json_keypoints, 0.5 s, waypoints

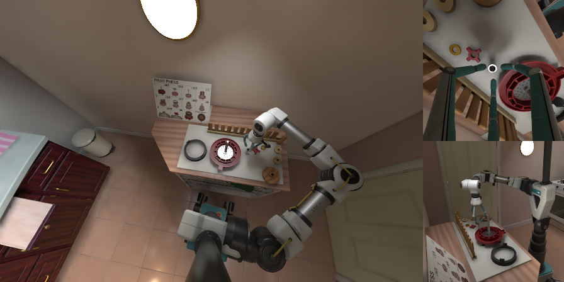R 522 -121 102, -1 0 -100, -41 91 0, 40, tips 0 -27 200, 23 14 199, -23 13 199. Base. Camera 103 10 946, 43 13 -90, 28 -96 0
{"arm": {"points": [522.5, -120.7, 222.0, 534.2, -148.6, 102.0, 509.6, -93.6, 102.0], "thumb": [0.0, -26.5, 199.8], "index": [23.0, 13.6, 199.4], "middle": [-22.8, 13.1, 199.4]}, "base": [0.0, 0.0, 0.000]}

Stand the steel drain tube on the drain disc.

{"arm": {"points": [523.9, -123.0, 192.0, 536.1, -148.7, 72.1, 512.5, -97.1, 72.0], "thumb": [0.0, -22.5, 199.8], "index": [21.0, 11.6, 199.4], "middle": [-20.8, 12.1, 199.4]}, "base": [0.0, -0.2, 0.000]}
